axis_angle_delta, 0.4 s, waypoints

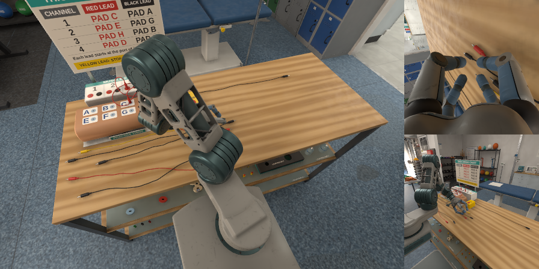R 471 -83 874, 15 -78 -61, 61 56 -56, 36, tips 0 -28 157, 27 0 157, 0 27 158, -27 0 157. Base. Head -18 56. Camera 8 141 1527, 53 -17 -83, -31 -95 0

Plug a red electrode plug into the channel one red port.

position: -1.7 -3.2 -0.8; rotation: -0.49 0.11 0.87 1.2; gripper: 3.6; index: 0.0 0.0 0.0; middle: 0.0 0.0 0.0; ring: 0.0 0.0 0.0
base: 0.0 0.0 0.0
head: 0.1 0.0
